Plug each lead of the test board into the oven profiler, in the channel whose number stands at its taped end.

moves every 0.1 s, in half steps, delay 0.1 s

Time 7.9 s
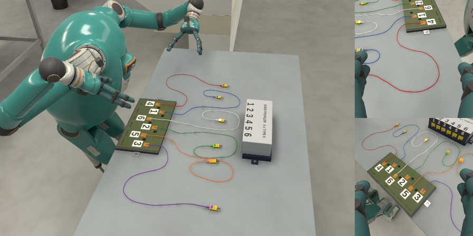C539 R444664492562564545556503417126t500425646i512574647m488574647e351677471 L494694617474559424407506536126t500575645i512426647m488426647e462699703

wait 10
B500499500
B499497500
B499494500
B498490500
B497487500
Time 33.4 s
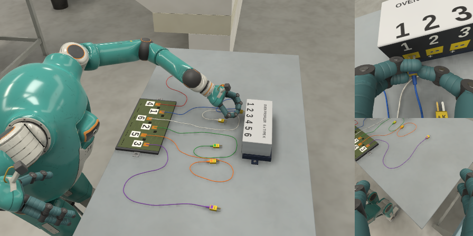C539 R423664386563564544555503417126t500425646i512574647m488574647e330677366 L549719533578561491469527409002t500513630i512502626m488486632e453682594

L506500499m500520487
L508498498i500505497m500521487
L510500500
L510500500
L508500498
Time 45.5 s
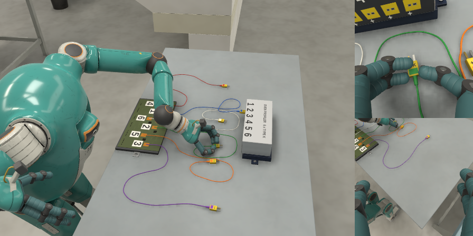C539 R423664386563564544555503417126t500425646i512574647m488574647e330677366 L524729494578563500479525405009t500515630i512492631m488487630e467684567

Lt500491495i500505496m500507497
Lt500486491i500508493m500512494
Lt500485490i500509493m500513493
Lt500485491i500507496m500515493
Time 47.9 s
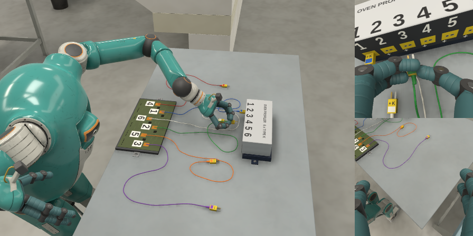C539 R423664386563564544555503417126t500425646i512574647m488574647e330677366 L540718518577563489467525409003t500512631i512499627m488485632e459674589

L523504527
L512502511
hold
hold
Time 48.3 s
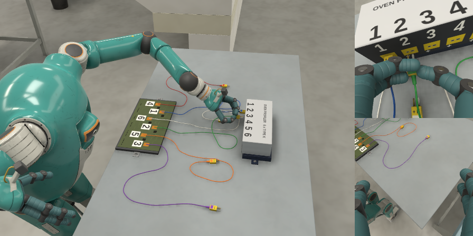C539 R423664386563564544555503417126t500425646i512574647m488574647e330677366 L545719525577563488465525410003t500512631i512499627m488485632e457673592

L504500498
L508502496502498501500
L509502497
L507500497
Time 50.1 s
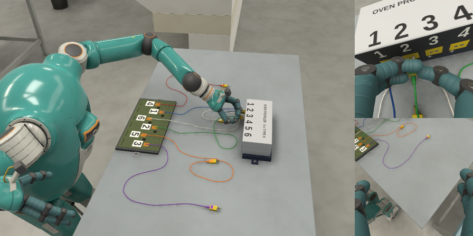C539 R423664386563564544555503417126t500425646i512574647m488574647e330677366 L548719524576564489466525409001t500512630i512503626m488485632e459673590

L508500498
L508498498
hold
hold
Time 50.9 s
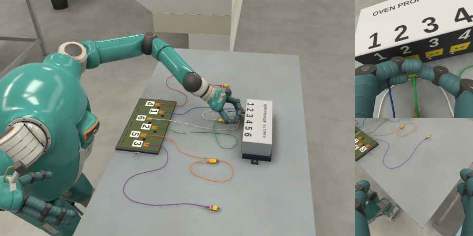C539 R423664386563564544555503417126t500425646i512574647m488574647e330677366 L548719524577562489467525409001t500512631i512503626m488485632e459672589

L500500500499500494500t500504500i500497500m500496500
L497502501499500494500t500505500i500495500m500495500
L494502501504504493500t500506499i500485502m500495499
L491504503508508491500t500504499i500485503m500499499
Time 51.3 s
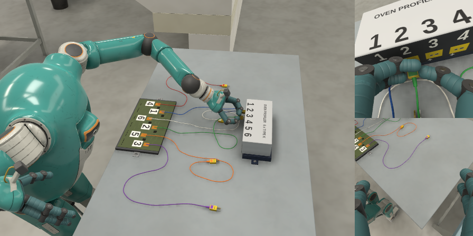C539 R423664386563564544555503417126t500425646i512574647m488574647e330677366 L548719524580559488467527409008t500515631i512500626m488482632e458674590

L489506502513512487500t500502499i500487503m500502499
L489508502517516485500
L489506502515514488500t500499500i500496502
L489504502511510491500
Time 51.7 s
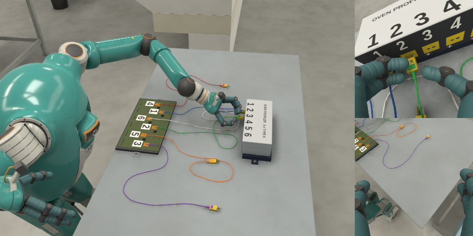C539 R423664386563564544555503417126t500425646i512574647m488574647e330677366 L546720525584553487462538416019t500519629i512485629m488482631e456675593

L493502503506506494500
hold
hold
hold
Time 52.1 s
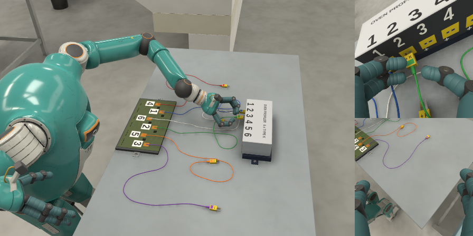C539 R423664386563564544555503417126t500425646i512574647m488574647e330677366 L545721525585550485460544420018t500518630i512483631m488482631e455676594

L503502499t500495500i500505500m500505500
L506502499
Lt500495500i500505500m500505500
L503500499t500496500i500504500m500505500
L503500499t500500499i500501499m500501499
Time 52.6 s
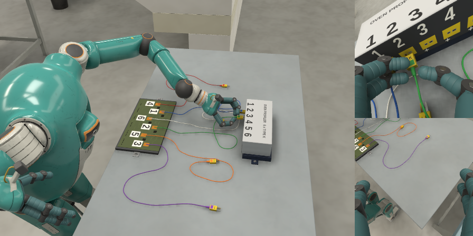C539 R423664386563564544555503417126t500425646i512574647m488574647e330677366 L546721525585550485460544420010t500514630i512487631m488487631e455676594

L503500499t500498498i500503499m500502499
L503500499t500501500i500501500m500501500
L503500499t500499499i500502499m500502499
L506500499t500498499i500502499m500502499
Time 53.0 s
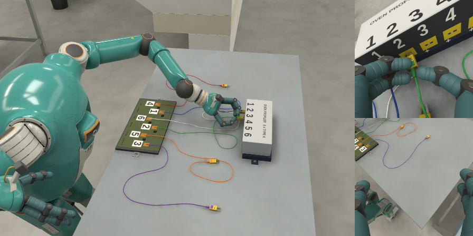C539 R423664386563564544555503417126t500425646i512574647m488574647e330677366 L546721525585550485460544420005t500512628i512490630m488489630e455676594

L508498498t500500501i500501500m500500501
L511498498t500498500i500501500m500501500
L514498497i500501500
L516498498
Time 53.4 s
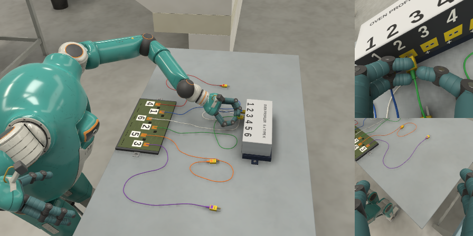C539 R423664386563564544555503417126t500425646i512574647m488574647e330677366 L547721525585550485460544420004t500512629i512491630m488491629e456676593

L518498498501500498500
L523498499
L523496499
L523496499
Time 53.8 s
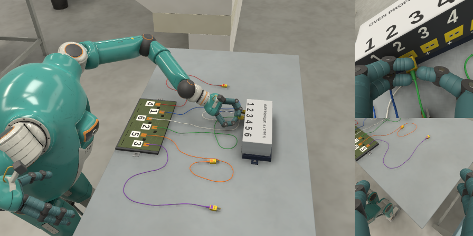C539 R422664386563564544555503417126t500425646i512574647m488574647e330677366 L548721524585550485460544420004t500512628i512492630m488491628e456676592

hold
L510498500
L504498501
L504500501
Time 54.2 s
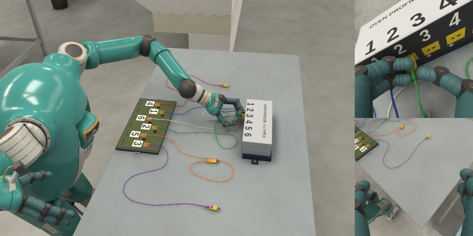C539 R423664386563564544555503417126t500425646i512574647m488574647e330677366 L548721524585550485460544420004t500512628i512492630m488491628e456676592

L504500501
Lt500498499
hold
L502498501
L487492505t500499500
L468480505t500501501i500499500m500499500
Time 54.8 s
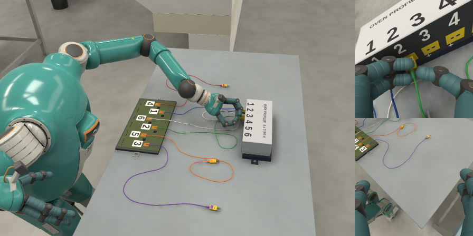C539 R423664386563564544555503417126t500425646i512574647m488574647e330677366 L548721524585550485460544420003t500511628i512492630m488491629e456676592

L461460490499498502500t500505501i500495500m500496500
L465444466t500509501i500489501m500491501
L471456432499498502500m500491501e528480466
L472482406498498503500
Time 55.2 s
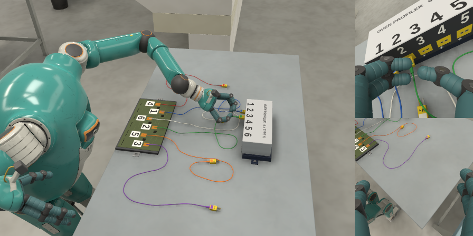C539 R423664386563564544555503417126t500425646i512574647m488574647e330677366 L541713522585550486461544419010t500515629i512488630m488488629e455672594

L474496396497498505500
L474496396495498504500t500501500
L473498394494498506500
L473500394494498506500
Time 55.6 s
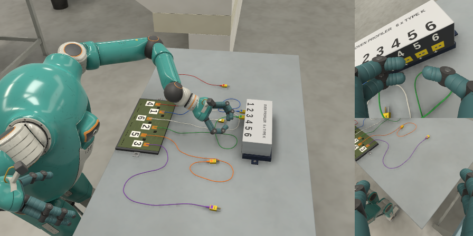C539 R423664386563564544555503417126t500425646i512574647m488574647e330677366 L536710503584552486460541418021t500520629i512481631m488481630e464674580

L474500396494496506500
L474500396495496504500
L473500394495498504500e514500401
L473500394494498506500e510498400
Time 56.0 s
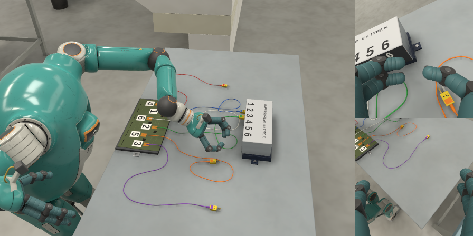C539 R423664386563564544555503417126t500425646i512574647m488574647e330677366 L530710477582555485461536415022t500520629i512481631m488481630e470677559

L473500394494498506500e505486400
L473504394496498507500e499474398
L474496396495498504500e493460396
L473500397495498504500e485474398
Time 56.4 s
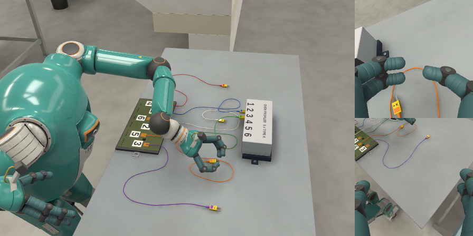C539 R423664386563564544555503417126t500425646i512574647m488574647e330677366 L525711457580557485461531413022t500520629i512481631m488481630e472674537

L473508397497498505500e475482398
L475518401498500503500e466486400
L481534422497500501500e467498420
L484550448e472506442
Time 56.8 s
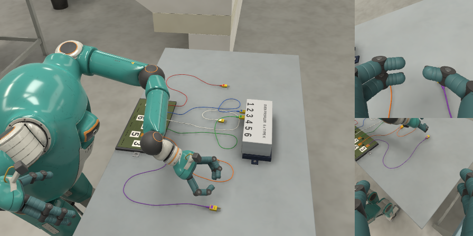C539 R423664386563564544555503417126t500425646i512574647m488574647e330677366 L519712432579560484462527412022t500520629i512481631m488481630e467669514

L492548476e482510469
L498534492
L500522500
L500506500
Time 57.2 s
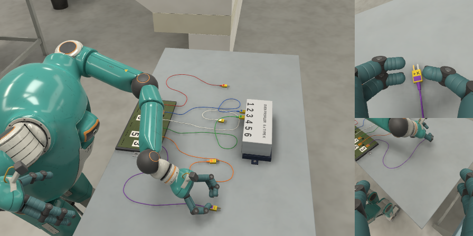C539 R423664386563564544555503417126t500425646i512574647m488574647e330677366 L517722424579560484462526411022t500520629i512481631m488481630e462671506

hold
hold
L499508502499498502500
L499518502
L499524502500498500500
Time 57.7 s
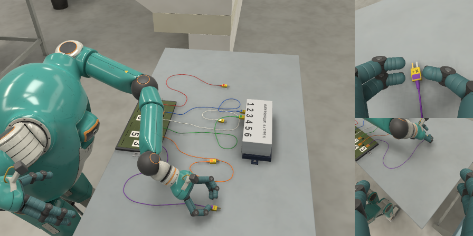C539 R423664386563564544555503417126t500425646i512574647m488574647e330677366 L517724425578560484463526411022t500520629i512481631m488481630e462672506

L499524502e496504492
L499520502500498500500e496496492
L500514500e497494493
hold
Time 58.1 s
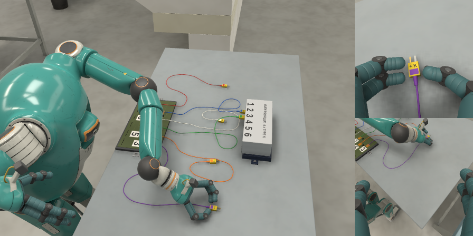C539 R423664386563564544555503417126t500425646i512574647m488574647e330677366 L517728425579560485464526410022t500520629i512481631m488481630e461673504

hold
L502506501t500501501
Lt500502501
Lt500496501i500504500m500504500
Lt500495501i500505500
L504506501i500505500m500504500
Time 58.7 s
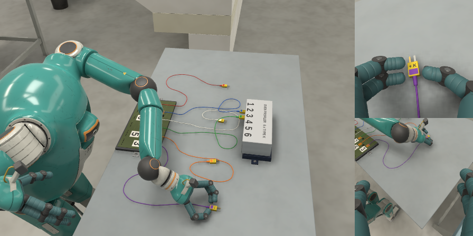C539 R423664386563564544555503417126t500425646i512574647m488574647e330677366 L517728425579560485464525410021t500519629i512481631m488482630e461672504

Lt500496500i500505500m500504500
Lt500497500i500505500m500504501
Lt500497500i500505500m500504501
Lt500502500i500505500m500499500
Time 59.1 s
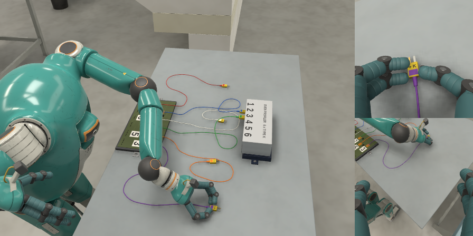C539 R423664386563564544555503417126t500425646i512574647m488574647e330677366 L517729425579560485464525410010t500514630i512488631m488486630e461672504

Li500505500
Li500505500
Lt500497499i500501499m500503499
Lt500491495i500505496m500508496
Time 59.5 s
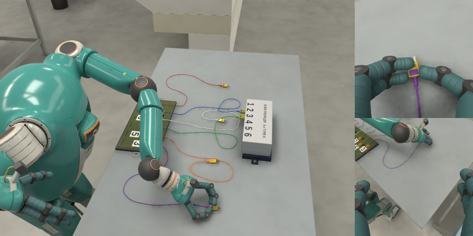C539 R423664386563564544555503417126t500425646i512574647m488574647e330677366 L517729425579560485464525410009t500515629i512492631m488486631e461672504

Lt500485492i500509494m500513494
Lt500485491i500509494m500514493
Lt500485491i500507496m500515493
Lt500485490i500504498m500518491
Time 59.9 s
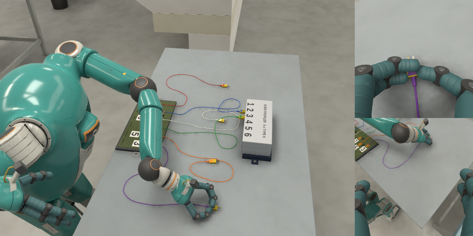C539 R423664386563564544555503417126t500425646i512574647m488574647e330677366 L517729425579560485464525410003t500512629i512500626m488485631e461672504

L502496501
L502486501t500485490i500504499
L502470501t500486491i500503499
L500462500t500490493i500501500m500516492
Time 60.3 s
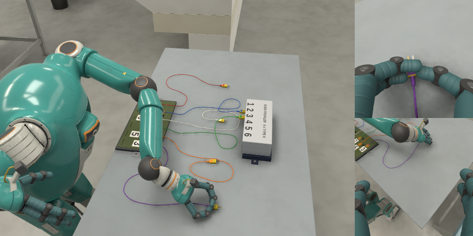C539 R423664386563564544555503417126t500425646i512574647m488574647e330677366 L517727425579560485464526410001t500511630i512502626m488484632e461672504

L500462500t500493496i500498501m500513494
L500470500
L500482500
hold
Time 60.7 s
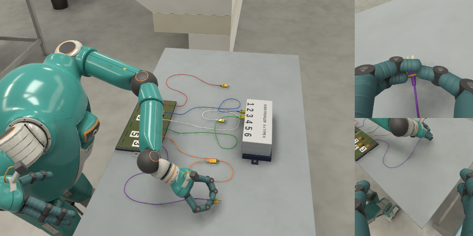C539 R423664386563564544555503417126t500425646i512574647m488574647e330677366 L517720425579560485464526410002t500512630i512501627m488485632e462667505

hold
hold
L490500515
L478498533
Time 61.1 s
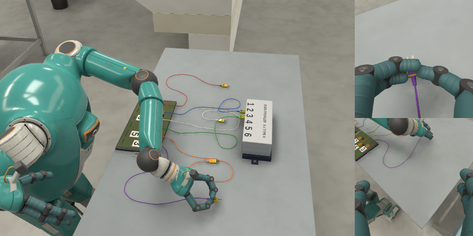C539 R423664386563564544555503417126t500425646i512574647m488574647e330677366 L517719425579560485464526410002t500512631i512500627m488485632e463667505

L467496552
L456494569
L448492581t500491494i500501500m500513494
L445490588501498503500t500489492i500502499m500515492
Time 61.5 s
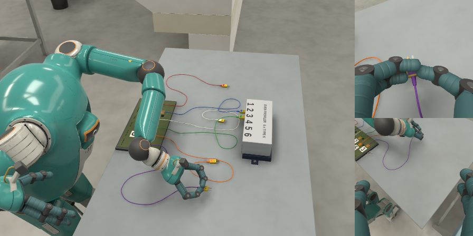C539 R423664386563564544555503417126t500425646i512574647m488574647e330677366 L509718437579559485464526411002t500512631i512500627m488485632e468664516

L452492596t500488491i500503498m500516491
L463494601t500486490i500504497m500517490
L480498605t500485489i500505497m500519490
L495500608499498502500t500483487i500505496m500520488
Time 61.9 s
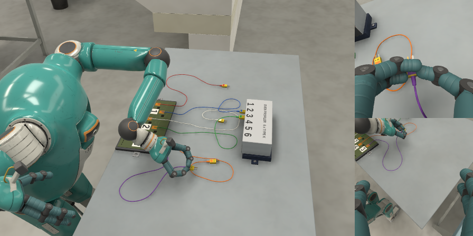C539 R423664386563564544555503417126t500425646i512574647m488574647e330677366 L500716455579560485464526410002t500512630i512501627m488485632e472660533

L509500608
L518502606t500484489i500504498m500520489
L520502606t500488492i500502499m500518491
L520502606t500491494i500499501m500515493
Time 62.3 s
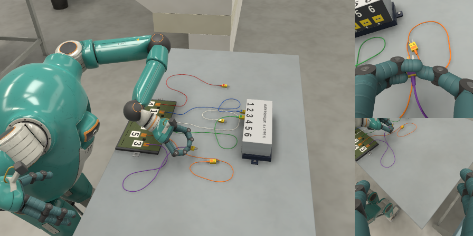C539 R423664386563564544555503417126t500425646i512574647m488574647e330677366 L501716481579560485464525410001t500511630i512502627m488485632e472658556

L520502606e466480610
L522502607e457478606
L530500602t500491494m500514493e450480602
L543502594e449486586
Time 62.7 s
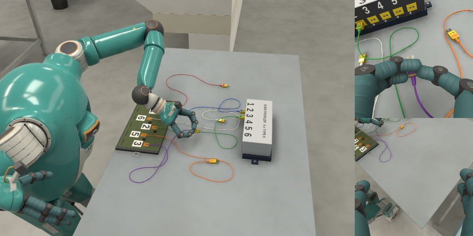C539 R423664386563564544555503417126t500425646i512574647m488574647e330677366 L505716505579560486464525410002t500511631i512501627m488485633e465655580

L567504569e463488555
L590504542
L603506516
L604506500m500515492
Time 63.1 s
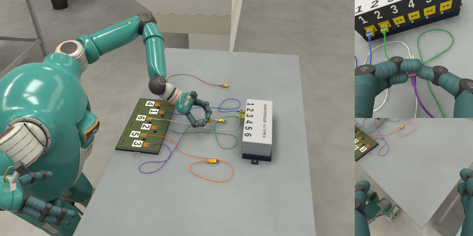C539 R423664386563564544555503417126t500425646i512574647m488574647e330677366 L521717518579560486465525410002t500511631i512501627m488485633e457652592

L595508492t500489492i500502498m500516491
L580510489t500487491i500503498m500518490e525504459
L557508488t500486489i500504497m500519489e520502467
L536504490t500484488i500505497m500520488
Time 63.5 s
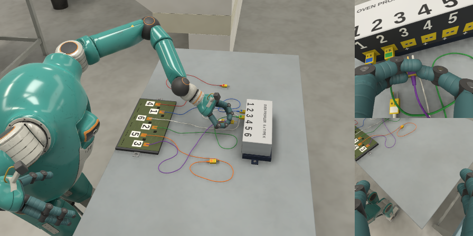C539 R423664386563564544555503417126t500425646i512574647m488574647e330677366 L540719517579560485465525410001t500511631i512502627m488485633e461654586

L517504497t500485489
L506500499500498500500t500488492i500501499m500517491
L500500500t500492495i500499501m500514493
L500500500500500500500
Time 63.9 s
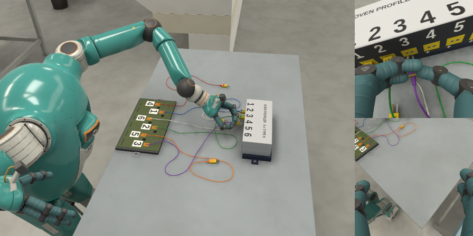C539 R423664386563564544555503417126t500425646i512574647m488574647e330677366 L544719516579560486465524410001t500511631i512502627m488485633e463655583

Lt500491494
L500500500
L503498499502498501500
L507498497502496501500
